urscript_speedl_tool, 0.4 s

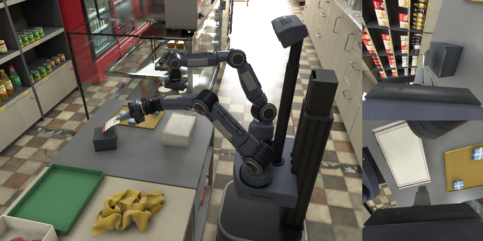R -50 791 1433, 0 100 0, -92 0 40, 0. L -341 812 1282, -94 30 -17, 29 96 4, 0. Base. Camera 1661, -2 54 84, 100 3 0

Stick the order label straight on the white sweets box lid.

speedl(in_tool([0.000, -0.001, -0.001, 0.00, 0.00, 0.00]), a=5) # right
rq_move(255) # right
speedl(in_tool([-0.008, 0.063, -0.222, 0.01, 0.23, 0.07]), a=5) # left
rq_move(254) # left
set_base([0.000, 0.000, 0.000])
